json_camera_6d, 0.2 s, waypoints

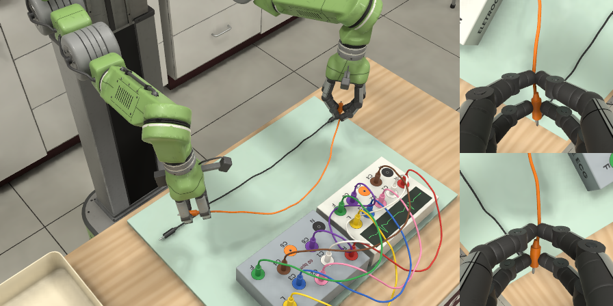R -66 114 1167, 16 64 75, 15 74 -66, 0, tips 18 -5 148, 18 7 148, -18 9 147, -18 -14 147. L 255 -100 1354, -3 76 65, -96 -20 19, 0, tips 18 5 147, 18 -8 147, -18 -10 146, -18 12 146. Base. Camera 1082, -1 -67 -75
{"right": {"position": [-0.066, 0.114, 1.167], "rotation": [0.976, -0.215, -0.020, 0.149, 0.740, -0.656], "gripper": 0.000, "thumb": [0.018, -0.005, 0.148], "index": [0.018, 0.007, 0.148], "middle": [-0.018, 0.009, 0.147], "ring": [-0.018, -0.014, 0.147]}, "left": {"position": [0.255, -0.100, 1.354], "rotation": [-0.269, 0.616, -0.741, -0.963, -0.196, 0.186], "gripper": 0.000, "thumb": [0.018, 0.005, 0.147], "index": [0.018, -0.008, 0.147], "middle": [-0.018, -0.010, 0.146], "ring": [-0.018, 0.012, 0.146]}, "base": [0.000, 0.000, 0.000]}

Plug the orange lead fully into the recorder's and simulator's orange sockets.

{"right": {"position": [-0.015, 0.107, 1.110], "rotation": [0.898, -0.022, -0.439, -0.293, 0.715, -0.635], "gripper": 0.000, "thumb": [0.019, 0.004, 0.143], "index": [0.018, -0.005, 0.142], "middle": [-0.018, -0.004, 0.142], "ring": [-0.018, -0.002, 0.142]}, "left": {"position": [0.290, -0.086, 1.277], "rotation": [0.157, 0.471, -0.868, -0.985, 0.135, -0.105], "gripper": 0.000, "thumb": [0.018, -0.004, 0.143], "index": [0.018, 0.004, 0.142], "middle": [-0.018, -0.001, 0.142], "ring": [-0.018, 0.002, 0.143]}, "base": [0.000, 0.000, 0.000]}
